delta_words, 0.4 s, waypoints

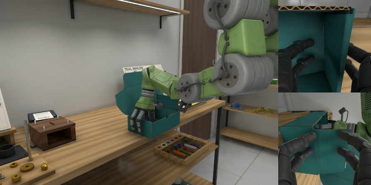R 189 280 1018, -69 16 -71, -11 -99 -12, 39, tips 18 -22 144, 18 33 147, -18 33 147, -18 -34 147. L 7 353 874, -19 97 -18, -67 -26 -70, 39, tips 18 28 147, 18 -28 146, -18 -28 147, -18 28 146. Base. Camera 377, 0 20 98, 100 1 0

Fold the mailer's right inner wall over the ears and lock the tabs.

R left 10 down 6 near 12 tipaway 16 tipright 16 open 29t500474503i500500500m500500500r500500500 L right 2 down 8 near 3 tipnear 1 open 10t500500500i500490502m500491502r500499500 B500500500
